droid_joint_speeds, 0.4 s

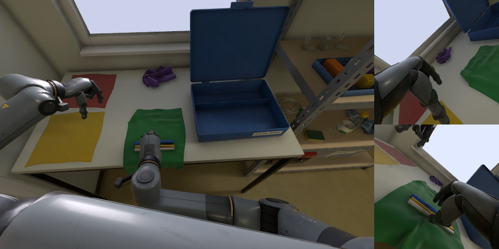R joints 22 4 -86 95 -42 -80 84, 371 198 837, 44 12 -89, 86 23 45, 33, tips 17 22 124, 26 72 124, 6 72 125, -13 40 67. L joints -35 70 21 127 66 -41 10, 470 419 943, 18 -8 -98, -96 19 -20, 54, tips 9 27 114, 24 -50 122, 6 -36 73, -12 -33 67. Torso joints 655. Base. Head 10 56. Camera 120 13 1398, 55 10 -83, 17 -99 0

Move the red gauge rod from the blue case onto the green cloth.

[0.09, 0.15, 0.33, 0.47, 0.44, -0.16, -0.46, 0.40, -0.003, -0.016, -0.002, 0.000, 0.017, 0.000, 0.000, 0.017, 0.000, 0.000, 0.000, 0.000, 0.01, 0.00, -0.01, 0.00, 0.00, 0.00, 0.00, 0.44, 0.000, 0.000, 0.000, 0.000, 0.000, 0.000, 0.000, 0.000, 0.000, 0.000, 0.000, 0.000, 0.001, 0.000, 0.000, 0.000, 0.00, 0.00]
